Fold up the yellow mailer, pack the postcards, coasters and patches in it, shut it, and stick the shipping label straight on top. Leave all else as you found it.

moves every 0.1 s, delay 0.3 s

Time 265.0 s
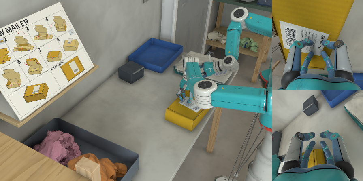C536 R584731613421549536550586491024t500482623i518500623m500519623r482500623e646666651 L567742569500600500406500466036t500525623i524500623m500475623r481500622e573682497

L475484466
L476486466499497499500
R501498500499501500500 L476489464499492499500r498500500
L476492464500489500500
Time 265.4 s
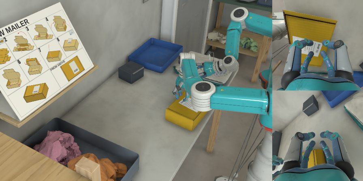C536 R584730613421549536550586491024t500482623i518500623m500519623r482500623e646665651 L559731557499600501406500466036t500525623i524500623m500475623r479500623e568677485

R501499499500500500500 L476493464500488500500e496493469
L475492464500488500500
L477492467500489500500
L487496479500493500500
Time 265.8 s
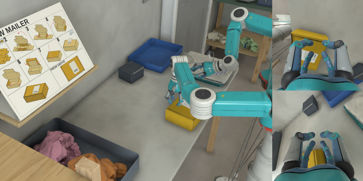C536 R584730613421550536550586490024t500482623i518500623m500519623r482500623e646665651 L549727541500600500410500457036t500525623i524500623m500475623r476500623e565675471

L496498492
hold
hold
L518502512500506501500
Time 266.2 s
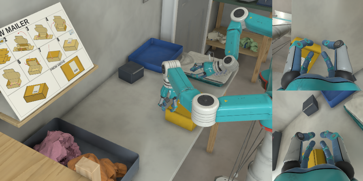C536 R584730612421550536550586490024t500482623i518500623m500519623r482500623e646666651 L540724528500600501417501444036t500525623i524500623m500475623r475500623e565673460

L535506524500511500500
L541507528499513500500
L540506527500513500500
L539506526500513500500
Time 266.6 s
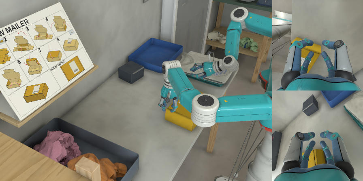C536 R584730612421550536550586490024t500482623i518500623m500519623r482500623e646666651 L542725530500600501416500446036t500525623i524500623m500475623r475500623e565673461

L539506526500513500500
L538507526500512500500e504503525
L536509525500511500500
L528514522500509500500
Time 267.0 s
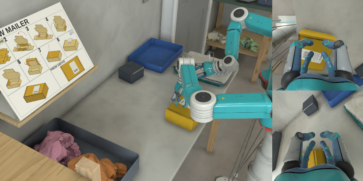C536 R584730612421550536550586490024t500482623i518500623m500519623r482500623e646666651 L559729542500600500407500464036t500525623i524500623m500475623r475500623e566676471

L520518518501506500500
L514518513501503500500
L510517508500502500500
L506514504
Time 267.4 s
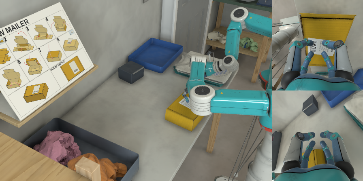C536 R584730613421550536550586490024t500482623i518500623m500519623r482500623e646666651 L574734554500600499402500480036t500525623i524500623m500475623r475500623e568679483

L502511501
L500509499
L500507499
L501504499
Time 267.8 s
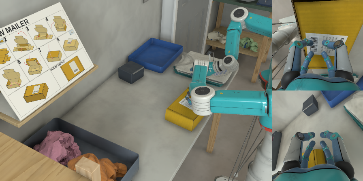C536 R584730613421550536550586490024t500482623i518500623m500519623r482500623e646666651 L578742559500600500401500484036t500525623i524500623m500475623r475500623e570683487

R500499500
Lt500500501r499500501
hold
L500503500
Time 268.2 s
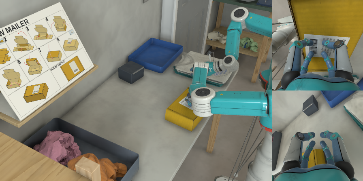C536 R584730612421550536550586490024t500482623i518500623m500519623r482500623e646666651 L578744559499600500401499484036t500525623i524500623m500475623r476500622e570685487

L497504503r499500502
L493504506
L490503508
L489503509t500503501r495500502
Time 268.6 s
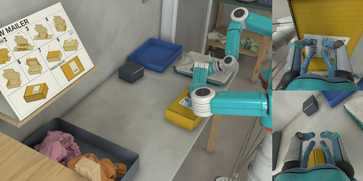C536 R584730612421550536550586490024t500482623i518500623m500519623r482500623e646666651 L578744559499600500401499484035t500524623i524500623m500475623r476500622e570685487

L490503509t500504502r494500502
L490503508t500505502r492500502
L490503508t500506502r491500503
L490504508t500507502r491500503
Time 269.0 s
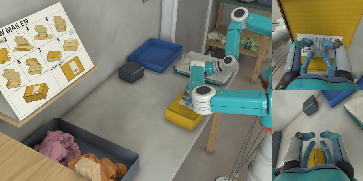C536 R584730612421550536550586490024t500482623i518500623m500519623r482500623e646666651 L574744562500600500401500484033t500521622i524500623m500475623r480500622e571684490

L493504505t500507502r491500503
Lt500507502r490500503
Lt500507502
Lt500508503r489500503
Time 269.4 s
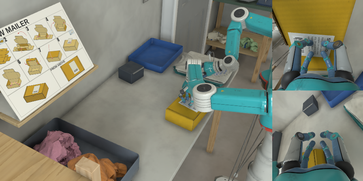C536 R584730612421550536550586490024t500482623i518500623m500519623r482500623e646666651 L570744566500600500401500484034t500522622i524500623m500475623r478500622e572684494

L498501499t500512502i504500500m500496500r484500503
L494487495t500522501i513500500m500486499r474500501
L490472489500498499500t500528499i517500500m500483500r469500499
L483469479500497500500t500512499m500487500r486500499
L477476469500496500500t500500499r500500499
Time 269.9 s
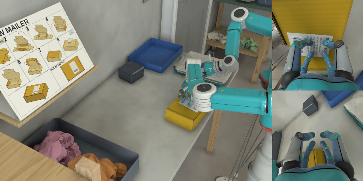C536 R584730613421550536550586490024t500482623i518500623m500519623r482500623e646666651 L570743565500600500401500484043t500530624i526500623m500473623r471500624e572684494

L474480466500495500500t500494500r507500500
L473482466499494500500t500495500
L473484466499492500500e493488470
L472487464500490500500r502500500e495491467
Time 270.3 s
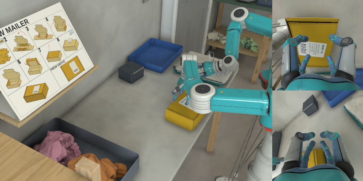C536 R584730613421550536550586490024t500482623i518500623m500519623r482500623e646666651 L563733557500600500402500480074t500547623i540500623m500459623r452500623e568678485

L471489464500489500500e497493468
L471491464500489500500e498493470
L471490465500489500500
L474490467500489500500
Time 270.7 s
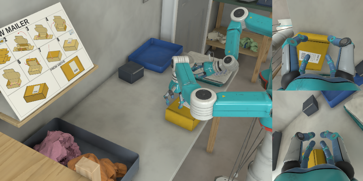C536 R584730613421550536550586490024t500482623i518500623m500519623r482500623e646665651 L549726539500600500406500466070t500542623i542500623m500458623r457500623e565674470

L484493479500493500500
hold
hold
hold
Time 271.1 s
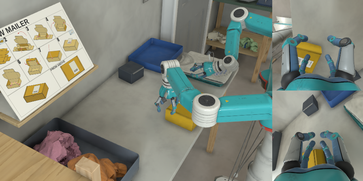C536 R584730613421550536550586490024t500482623i518500623m500519623r482500623e646665651 L537722524500600500413500451070t500542623i542500623m500458623r458500623e565671458

hold
hold
hold
hold
